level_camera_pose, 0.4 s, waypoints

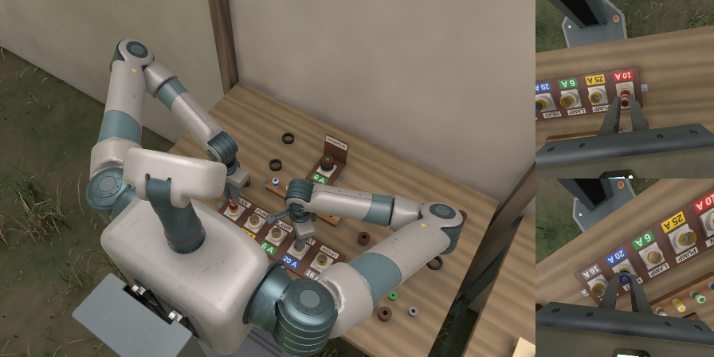R 43 1215 615, 0 100 0, -28 0 96, 24. L -166 1195 759, 0 100 -1, -83 1 56, 20. Base. Camera 1292, -4 82 57, 100 4 0
R511804404500600500472500596024 L458799440500600499417501556020 B500500500

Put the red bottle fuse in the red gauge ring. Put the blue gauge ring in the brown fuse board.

R510805404500600500472500596000 L458801439500600499417501556000
